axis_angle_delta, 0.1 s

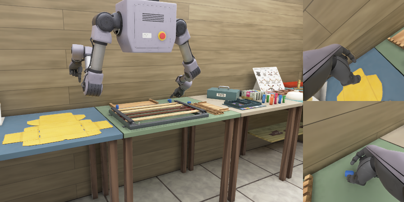R 538 -522 48, 44 55 -71, 70 -70 -11, 19, tips 15 23 124, 23 70 125, 5 43 74, -11 40 66, -27 37 59. L 429 299 259, 0 0 -100, -100 -1 0, 26, tips 15 -18 124, 23 -75 125, 5 -43 74, -11 -40 66, -27 -38 59. Base. Camera -1160 565 462, 87 -45 -22, -46 -89 0

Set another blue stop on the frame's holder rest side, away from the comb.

right position: 0.1 -0.1 -0.4; rotation: 0.00 0.00 -1.00 0.5; gripper: 1.9; thumb: 0.0 -0.1 0.0; index: 0.0 0.1 0.0; middle: 0.0 0.0 0.0; ring: 0.0 0.0 0.0; little: 0.0 0.0 0.0
left position: 0.0 0.0 0.0; gripper: 2.6; thumb: 0.0 0.0 0.0; index: 0.0 0.0 0.0; middle: 0.0 0.0 0.0; ring: 0.0 0.0 0.0; little: 0.0 0.0 0.0
base: 0.0 0.0 0.0
